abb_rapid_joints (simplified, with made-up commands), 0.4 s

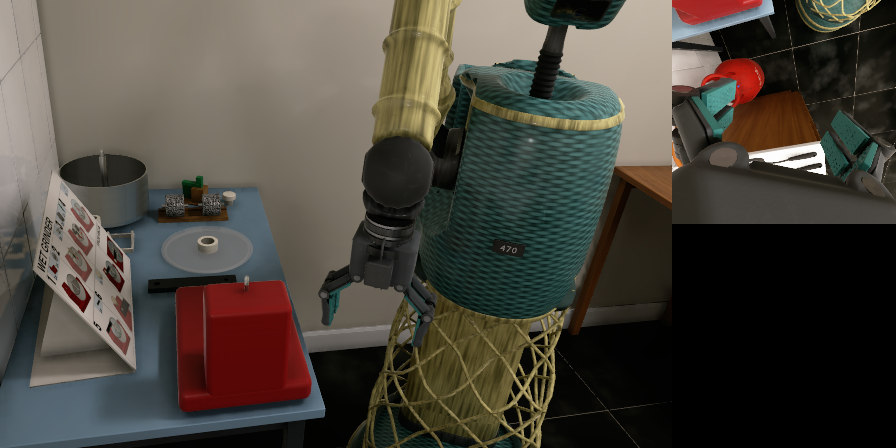R joints 164 2 4 120 -4 -44 7, 605 -195 354, 0 0 -100, 0 100 0, 112. Torso joints 609. Base. Camera 1265 -126 861, -86 -18 -47, -25 96 9
MoveAbsJ [164.0,1.7,4.4,120.4,-4.0,-43.8,6.6], v10, fine, tool0;
g_MoveTo 111.9;
Set_torso [609.4];
Set_base [0.0,0.0,0.0];

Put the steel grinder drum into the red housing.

MoveAbsJ [164.0,1.7,4.3,120.5,-4.0,-43.8,6.6], v400, fine, tool0;
Set_base [0.0,0.0,-13.7];
